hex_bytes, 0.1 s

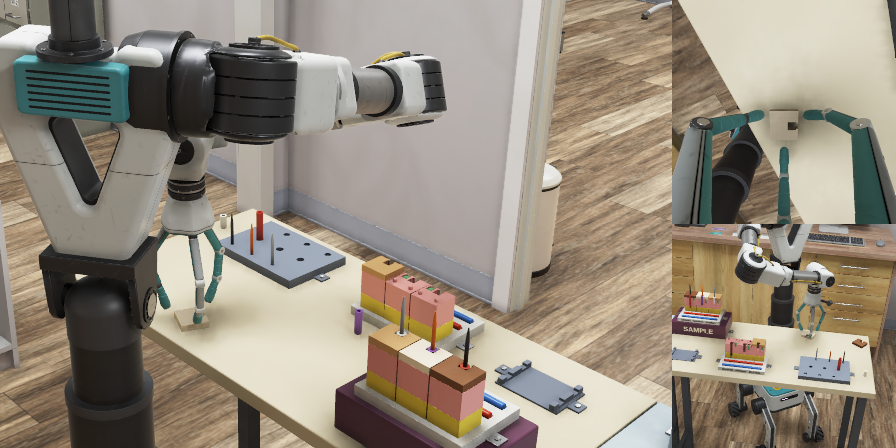R -218 872 1526, 0 100 0, 99 0 -16, 69, tips 0 -41 200, 35 20 199, -36 21 199. Base. Camera 902, 1 42 91, 100 -3 0

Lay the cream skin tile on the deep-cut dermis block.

7FC8058268008008009A6800800800800800800800800800800800800
